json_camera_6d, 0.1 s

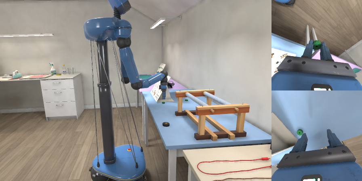R 276 62 1689, 4 97 24, -22 24 -94, 68. L -83 -124 2184, 4 90 44, -50 -36 79, 28. Base. Camera 1371, -3 -97 -23
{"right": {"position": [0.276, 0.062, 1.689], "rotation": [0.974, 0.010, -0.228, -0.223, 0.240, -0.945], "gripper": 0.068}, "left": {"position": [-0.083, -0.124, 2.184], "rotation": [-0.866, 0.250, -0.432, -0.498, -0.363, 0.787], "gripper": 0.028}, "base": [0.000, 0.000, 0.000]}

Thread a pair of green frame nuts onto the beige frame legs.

{"right": {"position": [0.281, 0.057, 1.721], "rotation": [0.997, -0.026, -0.077, -0.068, 0.240, -0.968], "gripper": 0.068}, "left": {"position": [-0.083, -0.124, 2.184], "rotation": [-0.866, 0.251, -0.432, -0.498, -0.363, 0.788], "gripper": 0.000}, "base": [0.000, 0.000, 0.000]}
